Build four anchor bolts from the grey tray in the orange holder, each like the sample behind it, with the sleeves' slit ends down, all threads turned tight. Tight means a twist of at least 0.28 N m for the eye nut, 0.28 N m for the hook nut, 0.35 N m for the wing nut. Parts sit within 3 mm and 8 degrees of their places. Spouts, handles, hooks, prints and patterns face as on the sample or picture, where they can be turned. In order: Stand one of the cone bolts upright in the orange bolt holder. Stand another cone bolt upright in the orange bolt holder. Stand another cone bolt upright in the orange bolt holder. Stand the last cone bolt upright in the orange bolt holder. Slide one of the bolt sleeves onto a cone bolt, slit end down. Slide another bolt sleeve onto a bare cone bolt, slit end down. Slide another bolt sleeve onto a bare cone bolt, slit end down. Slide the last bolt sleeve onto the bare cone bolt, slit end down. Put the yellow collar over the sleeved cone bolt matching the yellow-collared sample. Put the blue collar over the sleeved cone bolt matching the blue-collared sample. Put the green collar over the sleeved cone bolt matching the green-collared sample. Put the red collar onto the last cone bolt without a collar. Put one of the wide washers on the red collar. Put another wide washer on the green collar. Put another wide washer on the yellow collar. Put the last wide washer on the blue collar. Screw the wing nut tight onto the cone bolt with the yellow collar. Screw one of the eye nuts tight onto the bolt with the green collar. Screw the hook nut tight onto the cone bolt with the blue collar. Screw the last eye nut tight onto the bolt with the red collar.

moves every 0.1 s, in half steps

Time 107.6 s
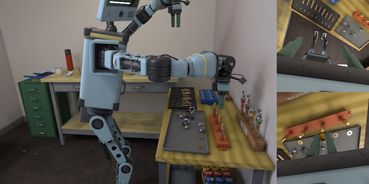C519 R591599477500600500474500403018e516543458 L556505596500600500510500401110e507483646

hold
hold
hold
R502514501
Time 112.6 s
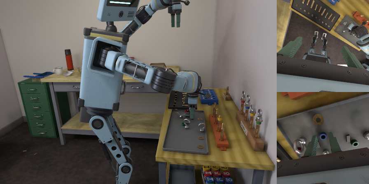C519 R570633524501600500474500404031e521559468 L556505596500600500510500401110e507483646

R500512500
R500504500
hold
hold
R500500500500500500495
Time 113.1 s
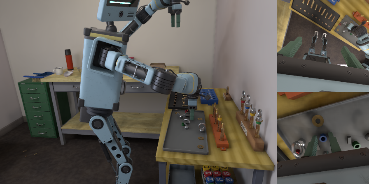C519 R570635524501600499474500403031e521559468 L556505596500600500510500401110e507483646

hold
R500500500500500500495
R500500500500500500495
R500500500500500500495
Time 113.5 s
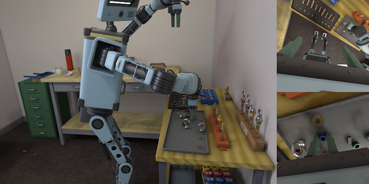C519 R570635524501600499474500403021e521560468 L556505596500600500510500401110e507483646

R500500500500500500495
R500500500500500500495
hold
R500500500500500500495
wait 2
R501480498
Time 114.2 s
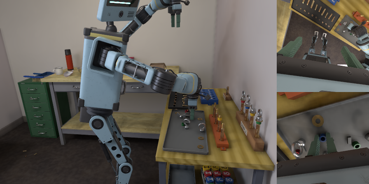C519 R570635524501600499474500403018e521560468 L556505596500600500510500401110e507483646

R507456492
R527436473e501464487
R545428455
R556424443
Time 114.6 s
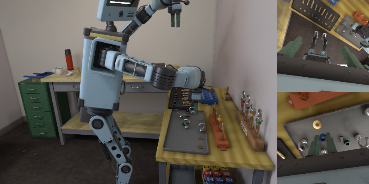C519 R575622519501600500474500403018e521553465 L556505596500600500510500401110e507483646

R557424441
R558422440
R557424441
R559424442
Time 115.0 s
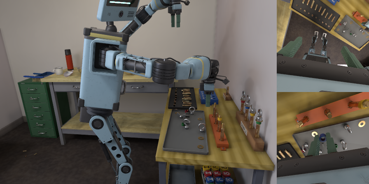C519 R587606506501600500474500404018e522546465 L556505596500600500510500401110e507483646

R555430447498498499500
R537470464
R520510480
R507520492
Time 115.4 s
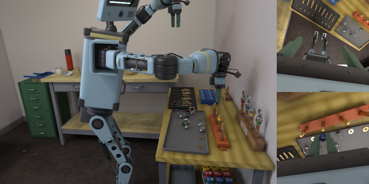C519 R596599498501600500475500403018e525544468 L556505596500600500510500401110e507483646

R501508498
hold
hold
R500514500e500498500
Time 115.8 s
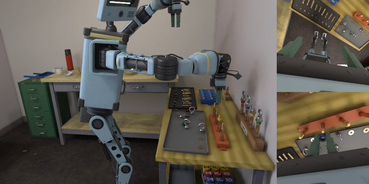C519 R596600498501600499475500403018e525544468 L556505596500600500510500401110e507483646

R499530502
R499538502
R497540500
R500530500
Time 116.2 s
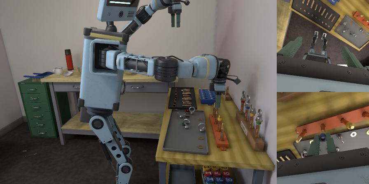C519 R596607498501600499475500403018e524546468 L556505596500600500510500401110e507483646

R500522500
hold
hold
R500500500
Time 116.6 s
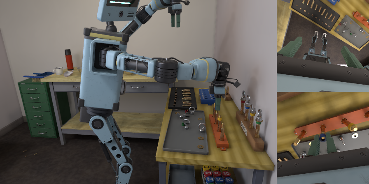C519 R596610498501600499475500403018e525548468 L556505596500600500510500401110e507483646

hold
R500502500
R500510500
R500518500
R500522500
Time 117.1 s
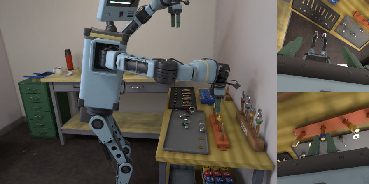C519 R596612498501600499475500403018e525548468 L556505596500600500510500401110e507483646

R500520500
R500512500
hold
hold
R500502500502500501513
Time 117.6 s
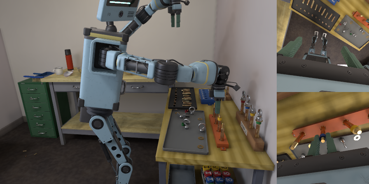C519 R596614498501600499475500403018e525550469 L556505596500600500510500401110e507483646

hold
R500502500500500500500
hold
R500490500
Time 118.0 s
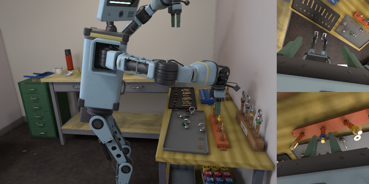C519 R596615498501600500475500403031e525550469 L556505596500600500510500401110e507483646

R500472500
R487460502500490500500
R465462506500472500500
R443484511500452500500e470486458
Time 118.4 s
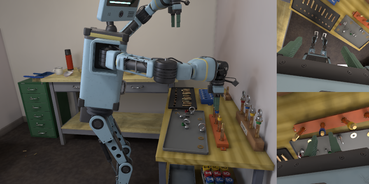C519 R592608499501600500484500401031e523547465 L556505596500600500510500401110e507483646

R426514515500438500500e463496454
R417536515499432502500e460508457
R416540517499432502500e459510462
R416542517502432501500e462510467
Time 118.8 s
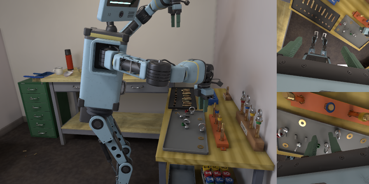C519 R576613502501600499532499405031e514548456 L556505596500600500510500401110e507483646

R416540517502432501500e463508470
R420540515500434503500
R429534514500440500500
R441530512500452500500
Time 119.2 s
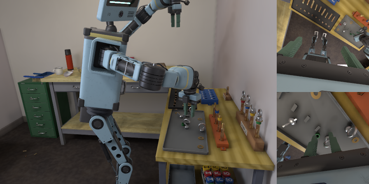C519 R559621505501600500573499431031e507549450 L556505596500600500510500401110e507483646

R459520507502468501500
R480508504502484501500
R493504502
hold
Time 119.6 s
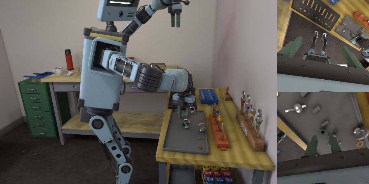C519 R553624506501600500582499443031e505550449 L556505596500600500510500401110e507483646

R500500500499500502500
hold
R500500500500500500500
R500506500
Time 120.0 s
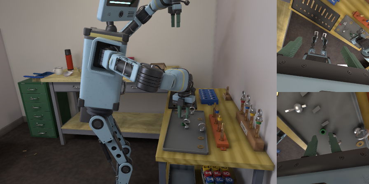C519 R553624506500600500582500443031e505550449 L556505596500600500510500401110e507483646

R500518500
R500532500
R500540500
R501540498
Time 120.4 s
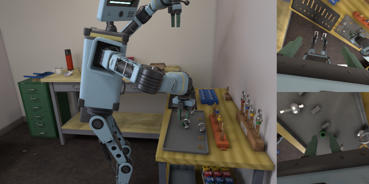C519 R553630506500600500582500443031e506552450 L556505596500600500510500401110e507483646

R500532500
R500518500
hold
hold
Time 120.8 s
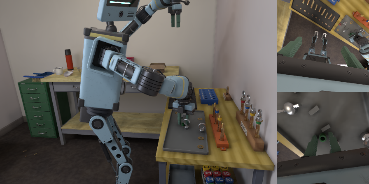C519 R553635506500600500582500443031e506554451 L556505596500600500510500401110e507483646

hold
R500500500500500500495
hold
R500500500500500500495
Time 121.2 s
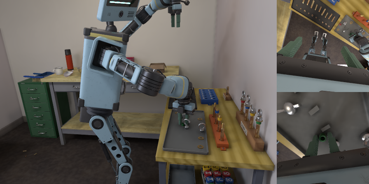C519 R553635506500600500582500443021e506554451 L556505596500600500510500401110e507483646

hold
R500500500500500500495
hold
R500500500500500500495
hold
R500500500500500500495
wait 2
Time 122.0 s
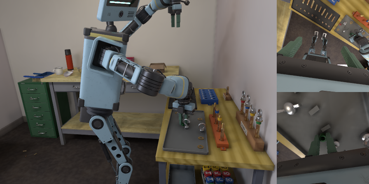C519 R553635506500600500582500443018e506554451 L556505596500600500510500401110e507483646

R500478500
R501454498
R506426490500504500500e492464488
R513410479500508500500
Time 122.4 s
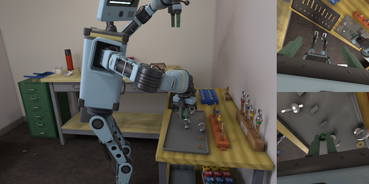C519 R554623504501600500581499442018e505550449 L556505596500600500510500401110e507483646

R531418453500518500500
R545440431499526502500
R556452419500530500500
R560458414500532500500
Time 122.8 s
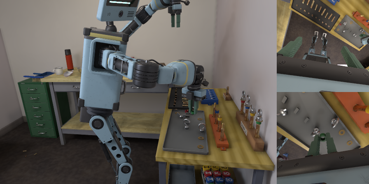C519 R564610490500600500569500427018e502545446 L556505596500600500510500401110e507483646

R561460412500534500500
R560462414500534500500
R560462414498532499500
R560462414498532499500e523484513
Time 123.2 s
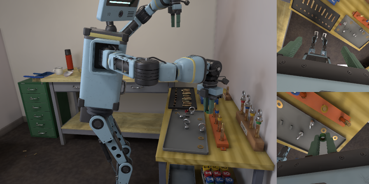C519 R577601471500600500548500412018e503543447 L556505596500600500510500401110e507483646

R560462414498532499500
R557466420498530499500
R538494448498520499500
R517524475497510500500
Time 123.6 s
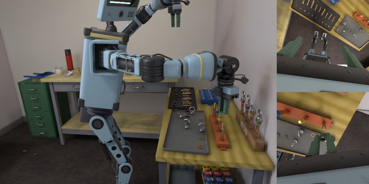C519 R587597457500600500532500405018e509541451 L556505596500600500510500401110e507483646

R504526493
R501510498500500500500
hold
hold
hold
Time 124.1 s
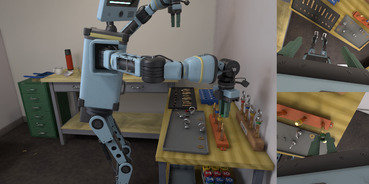C519 R587600457500600500531500405018e510542452 L556505596500600500510500401110e507483646

hold
R500514500
R500528500
R499538502
